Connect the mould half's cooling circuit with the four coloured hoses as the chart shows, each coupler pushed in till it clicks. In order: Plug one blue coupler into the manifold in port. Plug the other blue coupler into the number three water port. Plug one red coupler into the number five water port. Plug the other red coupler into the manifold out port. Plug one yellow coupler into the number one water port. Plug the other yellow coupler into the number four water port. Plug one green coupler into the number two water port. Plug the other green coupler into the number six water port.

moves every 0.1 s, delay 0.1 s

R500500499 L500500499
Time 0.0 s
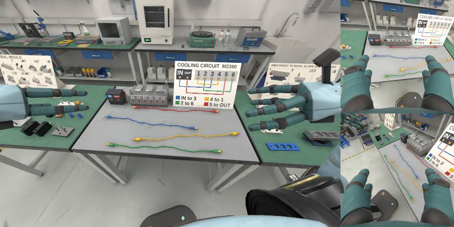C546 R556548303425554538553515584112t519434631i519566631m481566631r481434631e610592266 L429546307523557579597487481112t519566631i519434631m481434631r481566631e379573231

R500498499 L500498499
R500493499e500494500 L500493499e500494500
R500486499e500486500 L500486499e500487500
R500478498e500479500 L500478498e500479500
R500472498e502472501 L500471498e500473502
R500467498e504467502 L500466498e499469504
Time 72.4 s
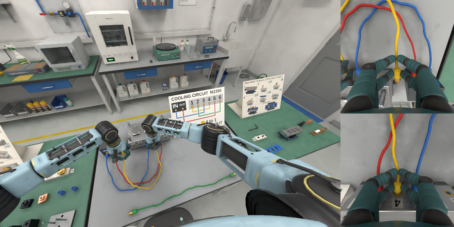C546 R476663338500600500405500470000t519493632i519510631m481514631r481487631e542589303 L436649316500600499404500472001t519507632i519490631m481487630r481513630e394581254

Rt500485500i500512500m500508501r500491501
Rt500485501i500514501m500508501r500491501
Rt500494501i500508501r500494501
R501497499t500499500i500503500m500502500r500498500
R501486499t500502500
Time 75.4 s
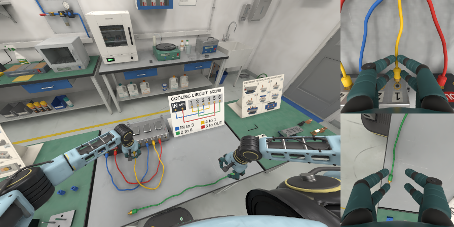C546 R576650297499600500453499588032t519476631i519524631m481524631r481476631e622545265 L447663324500600500404500472001t519507632i519490631m481487630r481513630e406587262

R523534490499517500500
R511533494500513500500
R504522497
hold
R499503498
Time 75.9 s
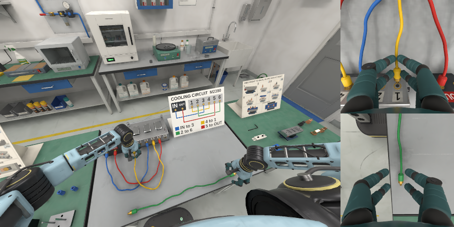C546 R584662294499600500472500596032t519476631i519524631m481524631r481476631e622546265 L447663324499600500404500472001t519507632i519490631m481487630r481513630e406587262

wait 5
L499499499
hold
hold
L497500504500501500500
L495500508500502500500
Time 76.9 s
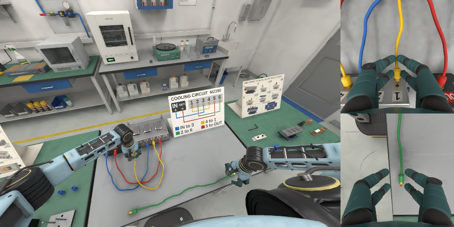C546 R584662294500600500472500596032t519476631i519524631m481524631r481476631e623547266 L447663324500600500404500472001t519507632i519490631m481487630r481513630e406587262

L495500510
L495500510
L496500509
L497500508
hold
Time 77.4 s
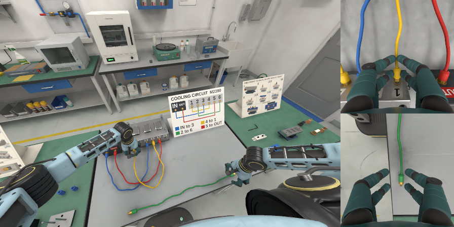C546 R584662294500600500472500596032t519476631i519524631m481524631r481476631e622547266 L445663328500600500403500474001t519507632i519490631m481487630r481513630e408586264

L497500504
hold
hold
hold
L497500506
L495500510
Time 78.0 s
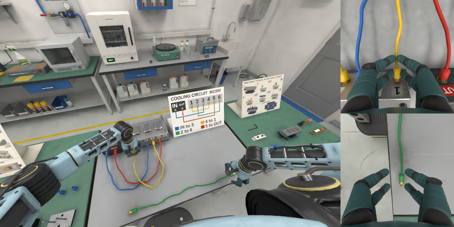C546 R584662295500600500472500596032t519476631i519524631m481524631r481476631e622547267 L445663329500600500403500474001t519507632i519490631m481487630r481513630e409586266

L494499514
L494499516501500500500
L494500513
hold
hold
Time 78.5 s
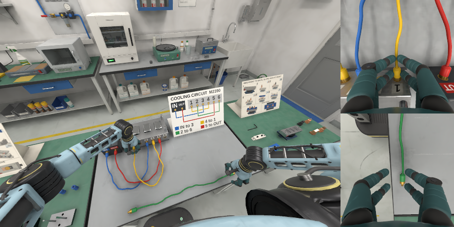C546 R584662295500600501472499596032t519476631i519524631m481524631r481476631e622548268 L444663332500600499403500474001t519507632i519490631m481487630r481513630e411586269

hold
L496500507
L497500502
L498501499
L499500496
L499500496
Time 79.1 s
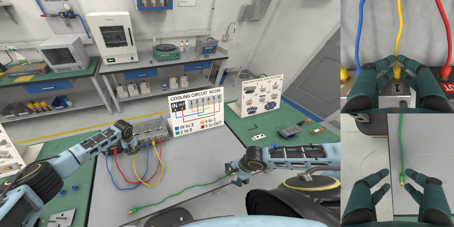C546 R584662295500600500472500596032t519476631i519524631m481524631r481476631e622547267 L444663331500600500403500474001t519507632i519490631m481487630r481513630e410586267

hold
hold
L499500497
hold
hold
L499500498t499476484i500536475m500534478r500467479
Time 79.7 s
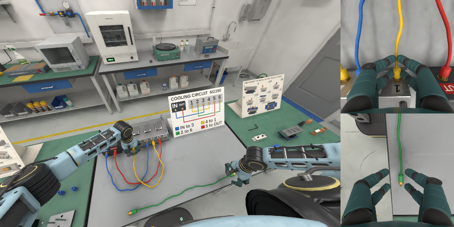C546 R584662294500600500472500596032t519476631i519524631m481524631r481476631e622547266 L445663329500600501403500474001t519507632i519490631m481487630r481513630e409586264

L499500500t499490493i500519489m500519490r500482491
Lt499508498i500498498m500500499r500501499
Lt499514500i500489500m500492501r500508501
Lt499514500i500487500m500492500r500509501
Li500488501m500492501r500509502
L499500499t500503500i500495500m500496500r500504500
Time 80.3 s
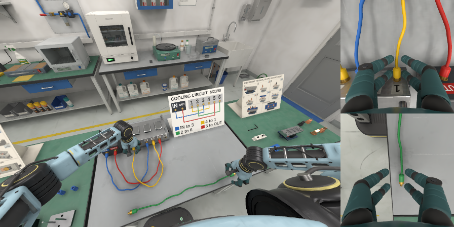C546 R584662294500600500472500596032t519476631i519524631m481524631r481476631e622547266 L445663330500600500403500474019t518518631i519483631m481482631r481518630e409586265

L499497499i500499500m500499500r500501500
L499487498i500501500m500501500r500499500
L500474497500499500500t500502500i500498500m500498500r500502500e490488501
L502464489500494500500
L504462479500488500500
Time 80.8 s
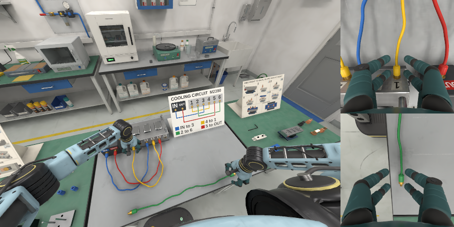C546 R584662294500600500472500596032t519476631i519524631m481524631r481476631e622547266 L445660330500600501403500474027t518522631i519478631m481478631r481522631e408585265

L507470469500483500500
L508480464499479500500
L509489461499477500500
L509495460499476499500
L510498460499476499500
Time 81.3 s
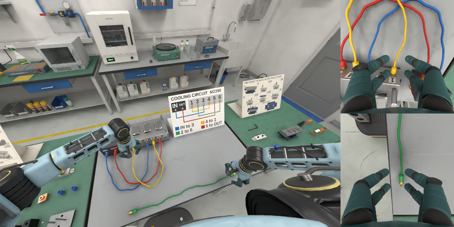C546 R584662294500600500472500596032t519476631i519524631m481524631r481476631e623547266 L447649319499600501412500453031t518524631i519476631m481476631r481524631e400582260

L510499460499476499500
L510499460499476500500
L509500459499476500500
L509500460500476500500
L509500460500477500500e492505483
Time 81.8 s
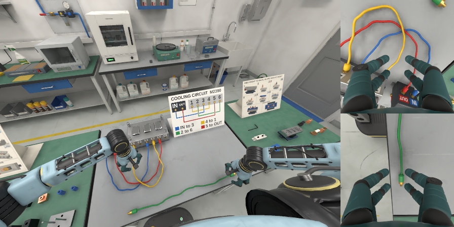C546 R584662294500600500472500596032t519476631i519524631m481524631r481476631e623547266 L452648304499600501432500427031t518524631i519476631m481476631r481524631e395585252

L510500460500477500500e493505484
L510500460499477499500
L510500460499476499500
L509499460499476499500
L509499460500476500500
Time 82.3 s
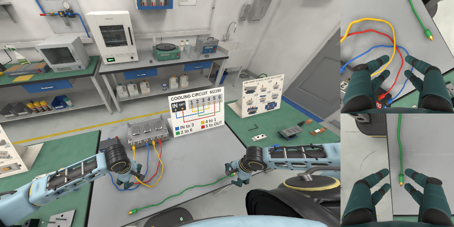C546 R584662294500600500472500596032t519476631i519524631m481524631r481476631e623547266 L456649288500600500460500408031t518524631i519476631m481476631r481524631e392588245

L509500460500477500500
L510501461500477500500
L509502461499477500500
L510504462499476500500
L509508464499477500500
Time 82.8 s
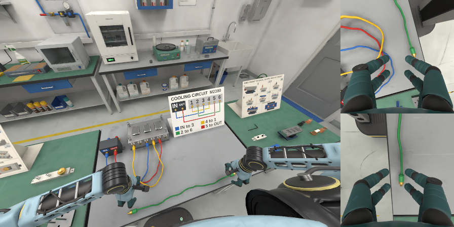C546 R584662294500600500472500596032t519476631i519524631m481524631r481476631e623547266 L460649272500600501492501400031t518524631i519476631m481476631r481524631e391592238

L508518468500477500500
L506527474500479499500
L503533483500482499500e504509486
L501532490500488500500
L500523496500493500500
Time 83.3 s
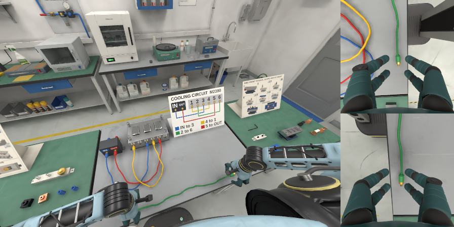C546 R584662294500600500472500596032t519476631i519524631m481524631r481476631e622547266 L463656261500600500523500403032t518524631i519476631m481476631r481524631e393597230

hold
hold
hold
hold
R499508504t500501500m500499500r500501500 L500509501501499500500
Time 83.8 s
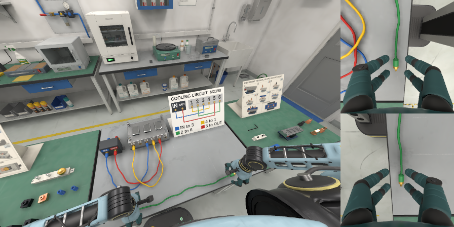C546 R584662294500600500472500596032t519476631i519524631m481524631r481476631e623547266 L463662260500600500529500404032t518524631i519476631m481476631r481524631e393598229

R499517509t500505499i500494499m500494499r500506499 L501518503t500496499i500507498m500507498r500493498
R499522509t500503500i500498500m500498500r500502500 L502524503t500498500i500502500m500502500r500497500
R500523507t500505498i500493498m500493498r500507498 L502523502t500495499i500509498m500509498r500491498
R500521503t500499500i500501500m500501500r500499500 L500521500t500501501i500499501m500499501r500501501
R500519500t500499500 L500519499t500496499i500507498m500507498r500493498
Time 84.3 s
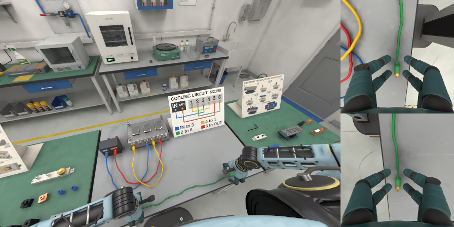C546 R584669297500600500472500596023t519480630i519520630m481519630r481481630e622553268 L463669261500600500530500405023t518520630i519481630m481481630r481519630e395600229

R499513499i500503501 L499513499t500502501i500497501m500497501r500503501
L500507499i500497501r500503501
R500502499
Rt500504500i500496500m500496500r500504500 Lt500496500i500503501m500503501r500497501
L499500499
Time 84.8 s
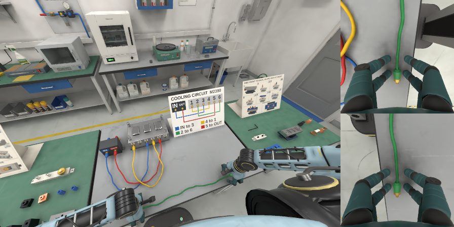C546 R584674298500600500472500596027t519479631i519522631m481521631r481479631e621558270 L464674261500600500530500405026t518521631i519479631m481480631r481521631e397601229

Lt500495500
Rt500504500i500496500m500496500r500504500 Lt500495500i500505500m500505500r500495500
Rt500504500m500496500r500504500 Lt500496500i500505500m500505500r500495500
Rt500504500i500496500 Lt500495500i500505500m500505500r500495500
Rt500504500i500496500m500496500r500504500 Lt500495500i500505500m500501500r500499500
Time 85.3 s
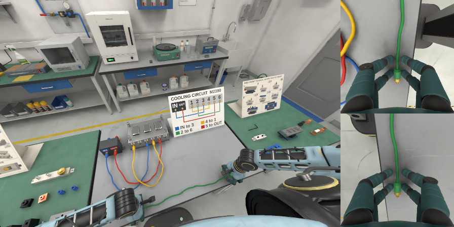C546 R584674298500600500472500596015t519485631i519516631m481516631r481484631e621558270 L463673261500600500530500405011t518514631i519486631m481485632r481516632e396601229

Rt500504500m500501500r500499500 Lt500495500i500505500m500500499
Rt500504500i500496500 Lt500495500i500505500m500500499
Rt500504500i500496500m500501500r500499500 Lt500495500i500505500
Rt500504500 Lt500495500i500506500
Rt500504500i500496500 Lt500494499i500507499
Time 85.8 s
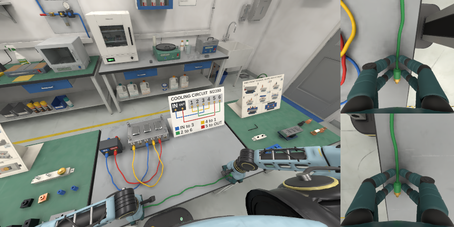C546 R584674298500600500472500596004t519490631i519511631m481516631r481484631e621558270 L463673261500600500530500405003t518509632i519490632m481484631r481516632e396601229

Rt500504500i500496500 Lt500488495i500517492m500516494r500483494
Rt500505500i500495500 Lt500478487i500531480m500530484r500469483
Rt500506500i500494500 Lt500471481i500541469m500540474r500460473
Rt500506497i500492497m500493498r500507498 Li500540469
Rt500516491i500476487m500477490r500523490 Lm500538474
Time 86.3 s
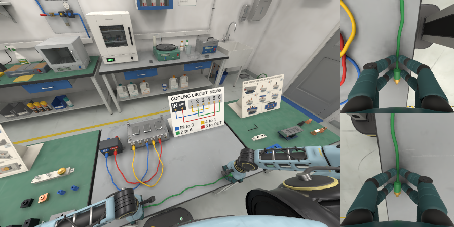C546 R584673298500600500472500596003t519492633i519511633m481516631r481484631e621557270 L463673261500600500530500405001t518509632i519492632m481487631r481513631e396601229

Rt500526484i500463475m500465480r500535480
Rt500529481i500460470m500463475r500538475
Ri500461471
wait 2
R492489497 L499490499
R483476495500499500500 L499477499500501500500
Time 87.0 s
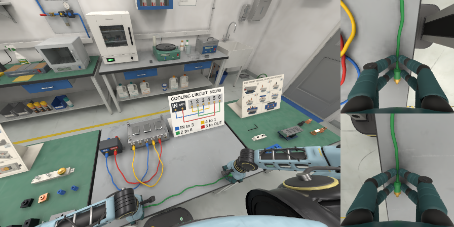C546 R584673298500600500472500596001t519492632i519509631m481513630r481487630e621558270 L463673261500600500530500405001t518509632i519492632m481487631r481513631e396601229

R472460492500497500500 L500461500500503500500
R464451491500495500500 L500452501500505500500e492488510
R457450494500491500500 L499451508500510500500
R452454499500487500500 L498455516500515500500
R450465507500482500500 L497466524500520500500
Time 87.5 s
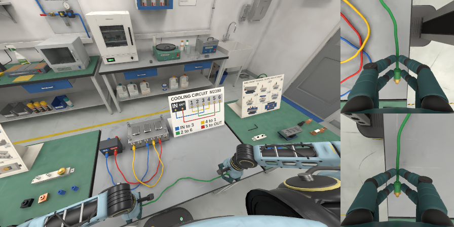C546 R572658295500600500466500594001t519492632i519509631m481513630r481487630e622552269 L463658263500600501523501403001t518509632i519492632m481487631r481513631e394598231

R450475514500478500500 L497476529500522500500
R453485519500476500500 L497486531500523500500
R455492522500475500500e483539528 L497492532500523500500
R457496522500476500500e479539529 L496496533500524500500
R458498523500476500500 L496498534500524500500
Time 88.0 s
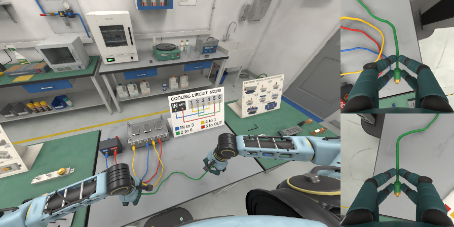C546 R553649302500600500439500579001t519492632i519509631m481513630r481487630e619562275 L462649274501600500492500400000t518509632i519492632m481487631r481513631e393593239

R459499523500476500500 L496499535500525500500
R459499523500476500500 L497499535500524500500
R459499523501476500500 L496499534501524500500
R459499523501476501500 L496499534501524500500
R460499523501476501500 L496499534501525500500
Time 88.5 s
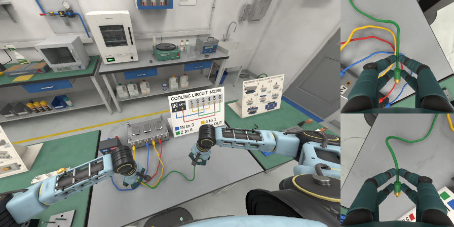C546 R536649311501600499416501554001t519492632i519509631m481513630r481487630e608576286 L461649289500600500459500409000t518509632i519492632m481487631r481513631e396590247

R460498523501476501500 L496499535501525500500
R460498523501476500500 L496499535501525500500
R460499523500476500500 L496499534500524500500
R460499523500476500500 L497498534500524500500e510489520
R460499523500476501500 L497499534500524500500
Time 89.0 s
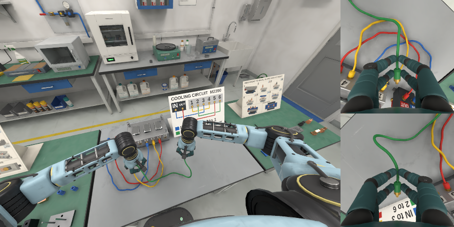C546 R520649321501600499403501523001t519492632i519509631m481513630r481487630e593583296 L459649303500600499430500428000t518509632i519492632m481487631r481513631e399587255

R459499523501476501500 L497499534501524500500
R460500523501476501500 L497501534501524500500
R461505523501476500500 L496505534501523499500
R464511523501477500500 L496511533501522500500
R472521521501482501500 L496520529501519500500
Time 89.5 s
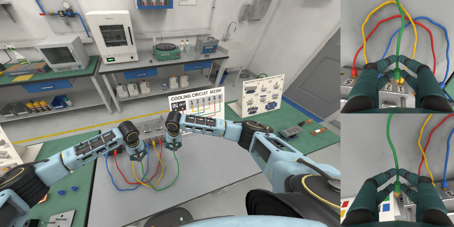C546 R504650331501600499401501489001t519492632i519509631m481513630r481487630e577586304 L458650317500600499410500456000t519508632i519492632m481487631r481513631e405584262

R481529517501487501500 L496528523501515500500
R490532513501492501500 L496533516501510500500
R495531510501495501500 L497531511
R498522506 L498522505
L499511502501501500500i500539470
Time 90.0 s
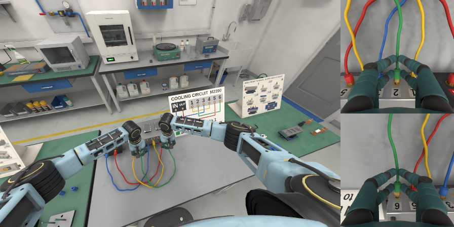C546 R497661338500600499404500473000t519492632i519509631m481513630r481487630e565588305 L457661326500600499404500472000t519508632i519492632m481487631r481513631e412586266

R500504500501500500500 L500504499
hold
hold
R501499499
hold
hold
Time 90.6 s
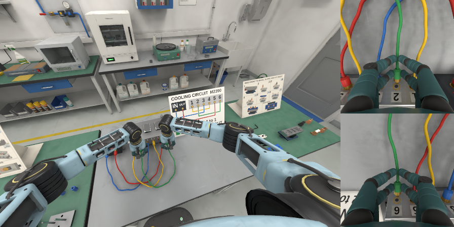C546 R497663338500600500404500472001t519492632i519509631m481513630r481487630e563589305 L457663326500600500404500472000t519508632i519492632m481487631r481513631e413587266

L500499499
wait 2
R499500504500498500500
R499500508500497500500
R498499511
R498499510
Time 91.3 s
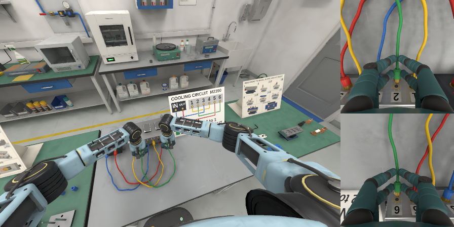C546 R497663339500600500404500471001t519492632i519509631m481513630r481487630e563589305 L457663326500600500404500472000t519508632i519492632m481487631r481513631e413587266

R498499507
hold
hold
hold
hold
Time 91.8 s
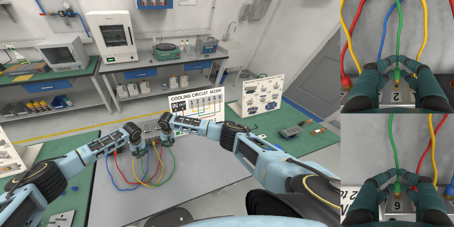C546 R496663342500600500405500470001t519492632i519509631m481513630r481487630e561589306 L457663327500600500404500472000t519508632i519492632m481487631r481513631e413587267

R498499504
R497499508
R496499511
R496499512
R497499511
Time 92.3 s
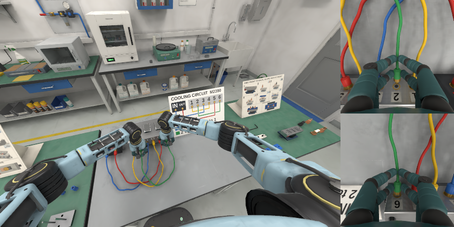C546 R496663344501600499405500470001t519492632i519509631m481513630r481487630e559589306 L456663327500600500404500472000t519508632i519492632m481487631r481513631e413587267

hold
hold
R498500506
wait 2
R500500501
R501500496e507498501
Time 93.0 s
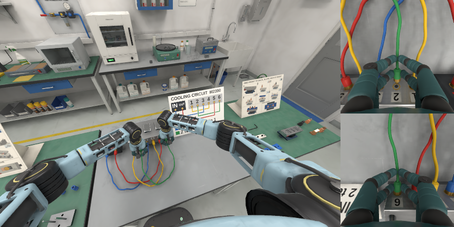C546 R495663346501600499405500470001t519492632i519509631m481513630r481487630e557588307 L456663328500600500404500472000t519508632i519492632m481487631r481513631e413587268

R501500495
hold
hold
hold
hold
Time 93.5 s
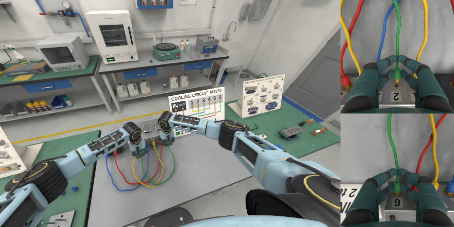C546 R496663344500600500405500470001t519492632i519509631m481513630r481487630e560588306 L457663326500600500404500472000t519508632i519492632m481487631r481513631e413587266

hold
R500500498t499528482i500462472m500464476r500536476 L500499503500499500500
R500500500t499519488i500472481m500472484r500527484 L500499507500498500500
Rt499501497i500493495m500491496r500508496 L500499509
Rt499488499i500510499m500506500r500494500 L499499509500498500500
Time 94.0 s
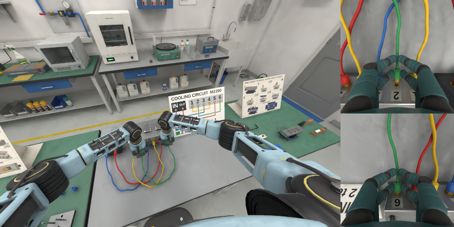C546 R496663344500600500405500470001t519492631i519509631m481513630r481487630e559588306 L457663328501600500404500471000t519508632i519492632m481487631r481513631e414587267

Rt499487500i500513500m500508501r500492501 L498499509
Rt500486501i500515501m500509501r500491501 L498499508
Rt500494501i500508501m500506501r500494501
Rt500499500i500502500m500502500r500498500
Ri500499500
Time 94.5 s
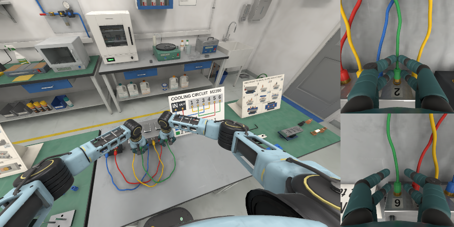C546 R496663345500600500405500470028t518477631i519522631m481522631r481478631e559588306 L456663331500600499405500470000t519508632i519492632m481487631r481513631e417587269

Rm500499500r500501500 L499499502
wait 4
R500500500
hold
hold
R500500500 L498499506
L497499510
L496499514
L495499515
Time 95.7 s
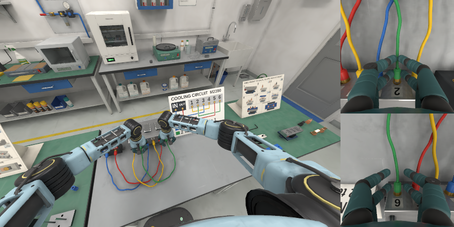C546 R496663345500600500405500470026t518479631i519521631m481521631r481479631e558588307 L456663332501600499405500470000t519508632i519492632m481487631r481513631e418587270

L495499513
hold
L496500511
hold
hold
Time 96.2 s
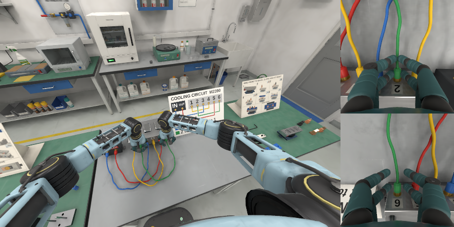C546 R495663346500600500405500470026t518479631i519521631m481521631r481479631e558588308 L455663335501600498405500470000t519508632i519492632m481487631r481513631e419586272

hold
L497500506
L498500502
L500500499
L501500496
hold
